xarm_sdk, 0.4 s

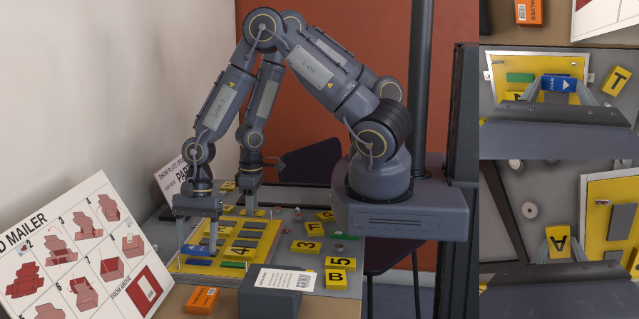R 411 -45 815, 0 0 -100, 3 100 0, 43. L 475 289 857, 2 22 -97, 100 -7 0, 69. Base. Camera 91 1421 1413, 22 -93 -28, -97 -22 -4
right.set_servo_cartesian([411.4, -44.9, 815.4, -179.9, 0.0, 178.4])
right.set_gripper_position(332)
left.set_servo_cartesian([474.7, 289.0, 856.6, -179.9, -12.9, 85.7])
left.set_gripper_position(532)
base.move(0.0, 0.0, 0.0)

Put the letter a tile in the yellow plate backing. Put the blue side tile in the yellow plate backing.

right.set_servo_cartesian([411.4, -44.9, 815.1, -180.0, 0.0, 178.4])
right.set_gripper_position(257)
left.set_servo_cartesian([470.3, 293.3, 847.7, -179.9, -12.9, 89.2])
left.set_gripper_position(460)
base.move(0.1, 0.1, 0.0)
